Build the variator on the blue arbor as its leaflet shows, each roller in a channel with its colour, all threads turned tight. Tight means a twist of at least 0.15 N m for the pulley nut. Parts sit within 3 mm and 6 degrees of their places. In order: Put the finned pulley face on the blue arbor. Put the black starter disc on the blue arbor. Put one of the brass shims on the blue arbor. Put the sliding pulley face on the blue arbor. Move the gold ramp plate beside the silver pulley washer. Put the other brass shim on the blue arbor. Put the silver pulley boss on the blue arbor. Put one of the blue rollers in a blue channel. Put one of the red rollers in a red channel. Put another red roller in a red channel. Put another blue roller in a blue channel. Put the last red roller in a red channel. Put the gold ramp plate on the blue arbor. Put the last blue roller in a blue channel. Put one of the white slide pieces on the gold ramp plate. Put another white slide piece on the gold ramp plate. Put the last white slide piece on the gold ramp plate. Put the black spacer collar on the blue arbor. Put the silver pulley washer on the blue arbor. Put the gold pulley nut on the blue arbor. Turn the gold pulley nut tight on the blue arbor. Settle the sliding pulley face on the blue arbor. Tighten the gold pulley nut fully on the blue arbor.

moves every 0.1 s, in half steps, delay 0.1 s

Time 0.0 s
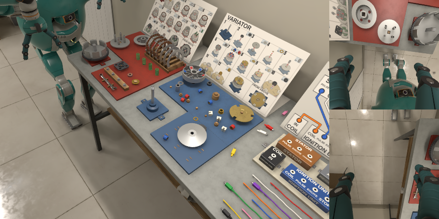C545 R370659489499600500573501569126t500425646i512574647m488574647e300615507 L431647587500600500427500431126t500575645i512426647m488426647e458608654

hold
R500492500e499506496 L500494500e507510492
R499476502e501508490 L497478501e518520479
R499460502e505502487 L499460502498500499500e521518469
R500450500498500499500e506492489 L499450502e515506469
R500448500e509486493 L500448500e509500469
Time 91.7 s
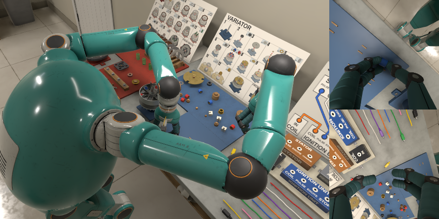C545 R571657383500600499403500476030t500476629i512522631m488523631e539619319 L503693407500600500403500523007t500513646i512486647m488491647e481633477

Lt500496498i500504499m500501499
Lt500493497i500506498m500502498
L500498500t500493498
L500496500
L500484500500494500500i500506498
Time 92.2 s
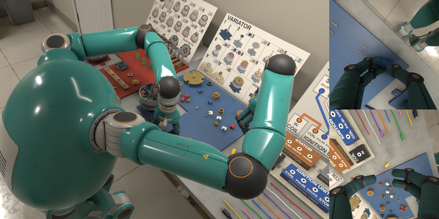C545 R571657383500600499403500476030t500476629i512522631m488523631e539619319 L503693407500600500403500523003t500511645i512486647m488495645e481633477

L499468502503486499500
L497444508506474500500
L492416516510458501500
L485398531513446500500
L478396552515442501500
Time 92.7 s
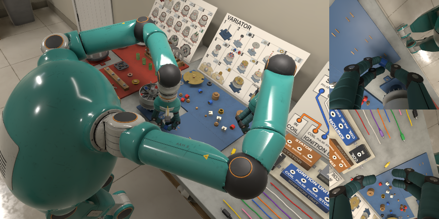C545 R571657383500600499403500476030t500476629i512522631m488523631e539619319 L502678409499600505400500499003t500510645i512486647m488495645e480625477

L468414576515444501500e463426545
L458442598515444501500e447424566
L453466613515444501500e438440580
L449482618514444503500e436468588
L453496611514444503500e440480577
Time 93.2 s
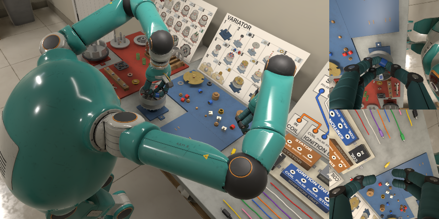C545 R571657383500600499403500476030t500476629i512522631m488523631e539619319 L492661434494598516415503448003t500510645i512486647m488495645e469606490

L458522598514442503500
L472540569515444501500
L487548531515444501500
L498540506510456501500
L503520499506478502500
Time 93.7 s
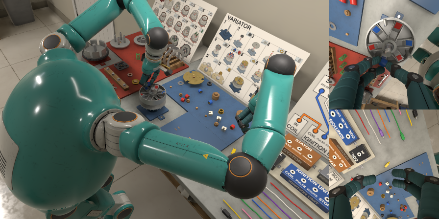C545 R571657383500600499403500476030t500476629i512522631m488523631e539619319 L483669452483596522452511413003t500510645i512486647m488495645e459605505

hold
L500500500
hold
L499504497502502494500
L500510494508500490500
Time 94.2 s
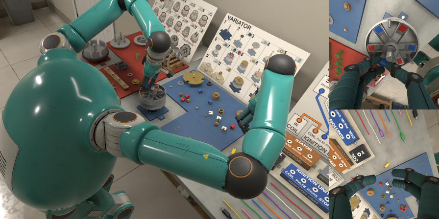C545 R571657383500600499403500476030t500476629i512522631m488523631e539619319 L484670452481596522456512411003t500510645i512486647m488495645e460606504

L498514493510498489500
L499512496507498492500
L500508500
hold
L500502500
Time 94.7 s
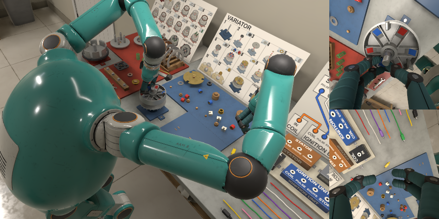C545 R571657383500600499403500476030t500476629i512522631m488523631e539619319 L484673451488595528458520411003t500510645i512486647m488495645e461605502

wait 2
Lt500498499i500504499
Lt500501500i500501500
Lt500502500i500499500m500498500
L500498500t500503500i500497500m500497500
L500482500t500504500i500496499m500495500
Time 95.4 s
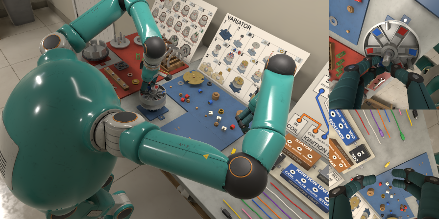C545 R571657383500600499403500476030t500476629i512522631m488523631e539619319 L484673451488595527458520411004t500511645i512485648m488495645e461605502

L504462501500498500500t500508500i500494499m500491500
L521448507499480502500i500497499m500491501
L545448516497460503500i500501500m500493501e494480492
L576476524496444505500i500502500m500495501e508498488
L597508531496434505500
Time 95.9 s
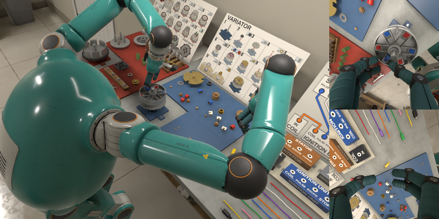C545 R571656383500600499403500476030t500476629i512522631m488523631e539619319 L488663452483596524472519406019t500519645i512480646m488485646e459601501

L604532536497430508500t500500501
L602542535498430506500
L595556533498428506500
R500500500 L587568530496428505500
L574576525497430503500
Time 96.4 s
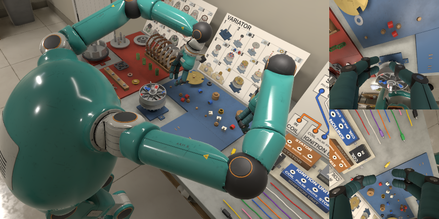C545 R571657383501600499403500476030t500476629i512522631m488523631e539619319 L514670461467594504533515407020t500519646i512482647m488482646e469612495

L560576521499430504500
L543564517498428506500
L528546512496432505500
L515524505497458501500
hold
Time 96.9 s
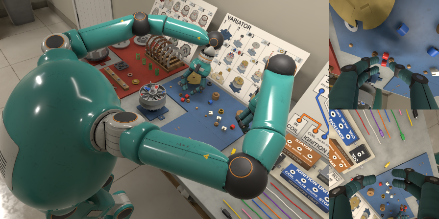C545 R571657383500600499403500476030t500476629i512522631m488523631e539619319 L529687465467592478582516446020t500519646i512482647m488482646e475627492

hold
L500500500
L499502502
L496508501
L494516498
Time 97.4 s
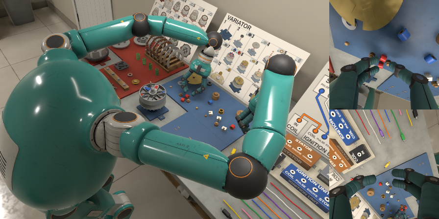C545 R571657383500600499403500476030t500476629i512522631m488523631e539619319 L529689466469592476586516451020t500519646i512482647m488482646e474628492

L492518497
L493518495
L495514496
L497510497
hold
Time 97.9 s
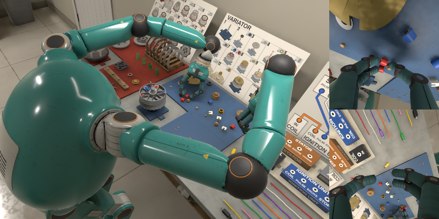C545 R571657383500600499403500476030t500476629i512522631m488523631e539619319 L528693465469592476586516451020t500519646i512482647m488482646e473630494

L500502500502500501500
hold
hold
Lt500495500i500504500m500503501
Lt500494500i500505500m500504501
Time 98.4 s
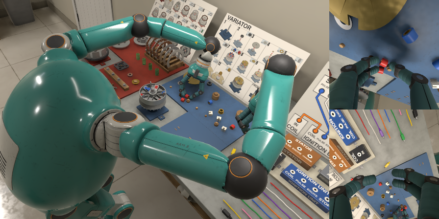C545 R571657383500600499403500476030t500476629i512522631m488523631e539619319 L527693465469592477586517451020t500519646i512482647m488482646e474630494

Li500505500
Lt500494500i500505500m500506500
L501500498t500494500i500505500m500506500
Lt500499500i500501500m500506500
Lt500500499i500500499m500506499
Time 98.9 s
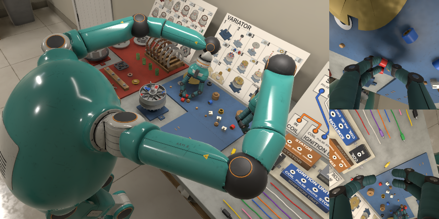C545 R571657383500600499403500476030t500476629i512522631m488523631e539619319 L527694465469592477586517451008t500512646i512486647m488488647e474630494

Lt500498499i500503499m500504500
Lt500493498i500505499m500502499
Lt500491497i500506498m500502498
Lt500494498i500505499m500501499
L500498500i500506498m500501499
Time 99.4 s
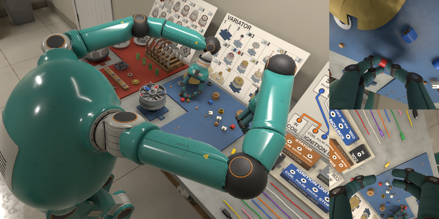C545 R571657383500600499403500476030t500476629i512522631m488523631e539619319 L527693464469592477586517451004t500510646i512486647m488493646e474630494

L500492500
L497476501501502498500e495476502
L496456501501506498500
L489428496501512496500
L477406488501516496500
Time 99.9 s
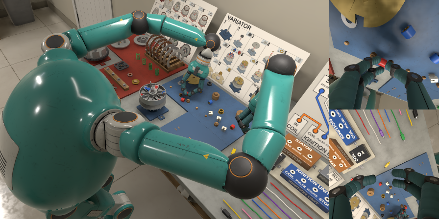C545 R571657383500600499403500476030t500476629i512522631m488523631e539619319 L527688465469593478585516449004t500510646i512486648m488493646e473626494

L456394481501518496500
L434400471501520496500
L410426460501520496500
L392454452501520498500i500508497e449450537
L385474448501518498500t500495498e451456532
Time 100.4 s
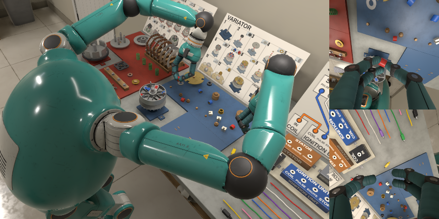C545 R571657383500600499403500476030t500476629i512522631m488523631e539619319 L513664458470594484576513436004t500510646i512486648m488493646e464609501

L383488447501518498500e454466529
L394510453501520498500e467482522
L414532462501520498500e483494513
L451546477501518498500e502512505
L482548490501516498500e513520500
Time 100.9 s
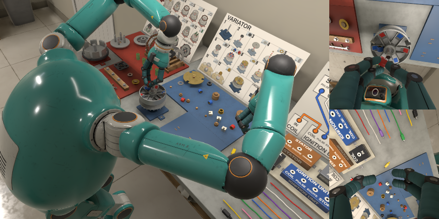C545 R571657383500600499403500476030t500476629i512522631m488523631e539619319 L484664446472596492563512423003t500510646i512486647m488493646e453601507

L499532497500510500500
hold
hold
hold
L501506496504498501500
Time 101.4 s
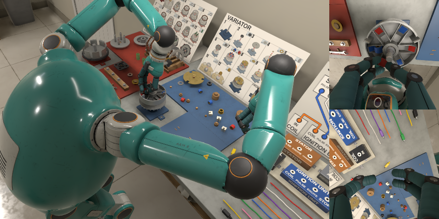C545 R571657383500600499403500476030t500476629i512522631m488523631e539619319 L482670445472596494557512419003t500510646i512486647m488493646e455604507

L503512492510498501500
L502514494510498501500
L501510496
L500506500
hold
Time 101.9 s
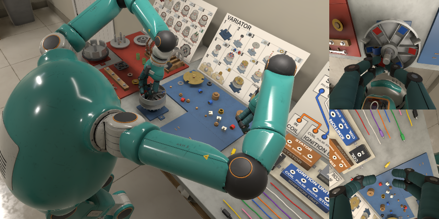C545 R571657383500600499403500476030t500476629i512522631m488523631e539619319 L483672443471596499558517420003t500510646i512486647m488493646e458604504

hold
hold
L500500500502498501500t500497499i500504499
Lt500501500i500501500m500501500
L500500500500500500500t500502500i500498500m500498500
L500496500t500503500i500497500m500497500
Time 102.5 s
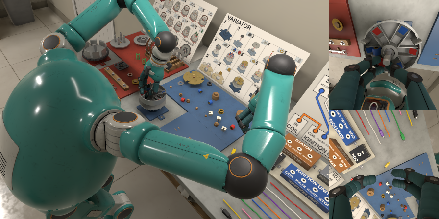C545 R571657383500600499403500476030t500476629i512522631m488523631e539619319 L482673444471596499559518421004t500511646i512485648m488493646e458604504

L500480500t500504500i500496499m500495500
L504462501t500508499i500494499m500491500
L521446507501504496500t500506500i500497500m500492501
L543442515501510490500t500504500i500500499m500494501
L574464525503512486500i500502500e505488487
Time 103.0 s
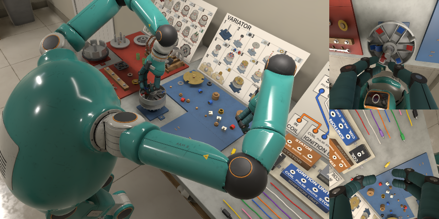C545 R571657383500600499403500476030t500476629i512522631m488523631e539619319 L484666444472596500558517420018t500518645i512480647m488486646e457601504

L596492535503514486500e519506483
L605514538503514486500m500499500e527520482
L603530538501514484500m500499500e528528486
L590550533502514482500m500499500
L575572528504514482500
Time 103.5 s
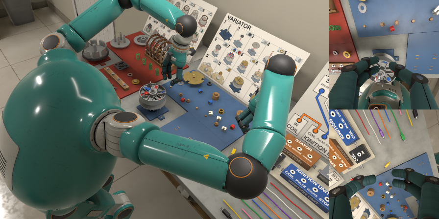C545 R571657383500600499403500476030t500476629i512522631m488523631e539619319 L509664453485599504549511414020t500519646i512482647m488483647e462603499

L552590520503514484500
L533592514501514484500
L516576508502514482500
L509554505501514484500
L504528501501508490500
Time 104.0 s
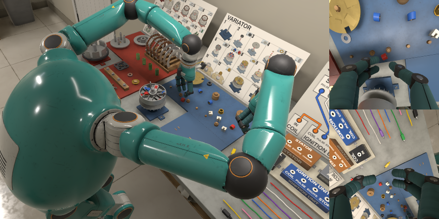C545 R571657383500600499403500476030t500476629i512522631m488523631e539619319 L522684458500600507539507408020t500519646i512482647m488482647e466614501

hold
L500500500501500498500
hold
L500500500
L502508501500502500500
